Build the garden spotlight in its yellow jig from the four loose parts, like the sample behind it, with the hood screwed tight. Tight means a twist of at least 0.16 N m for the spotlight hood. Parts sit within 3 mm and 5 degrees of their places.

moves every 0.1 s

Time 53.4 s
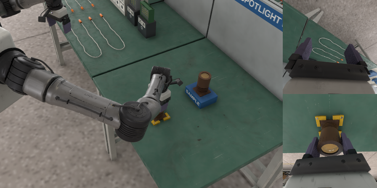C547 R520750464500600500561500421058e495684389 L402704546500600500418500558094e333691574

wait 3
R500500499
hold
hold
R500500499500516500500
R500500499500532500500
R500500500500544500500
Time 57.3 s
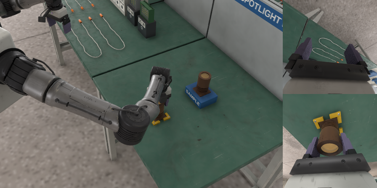C547 R520750463500600500591500541057e494687388 L402704546500600500418500558094e333691574

hold
R501500500
hold
R501500500500501500515
hold
hold
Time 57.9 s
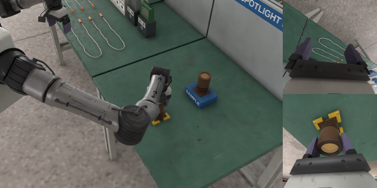C547 R520750463500600500594500533058e494687388 L402704546500600500418500558094e333691574

hold
R499500501500501500500
hold
R500499500
R500495500
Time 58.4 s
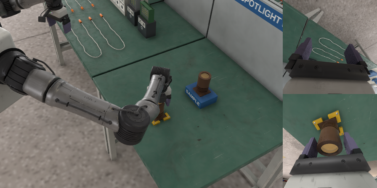C547 R520750464500600500595500531073e494687388 L402704546500600500418500558094e333691574

R500489500500500500521
R500479500500499500500
R499470499500498500500
R491463499500492500500
R481461498500486500500
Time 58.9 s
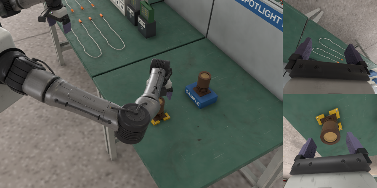C547 R519738463500600500593500536091e494683386 L402704546500600500418500558094e333691574

R471461497500483500500
R467464496500483500500
R470473497500485501500
R477484498499487501500
R487496499499491500500
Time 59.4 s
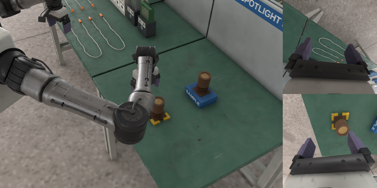C547 R505722462501600500579500561094e493675381 L402704546500600500418500558094e333691574

R494503500500495500500
R498504499500498501500
hold
hold
hold
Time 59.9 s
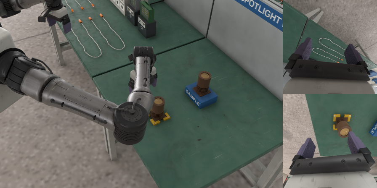C547 R503723461500600499576500565094e493675381 L402704546500600500418500558094e333691574

hold
hold
hold
hold
hold
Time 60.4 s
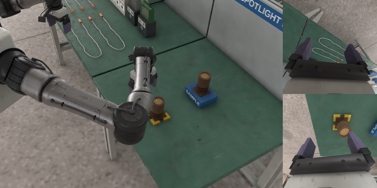C547 R503723461500600499576500564094e493675381 L402704546500600500418500558094e333691574

done
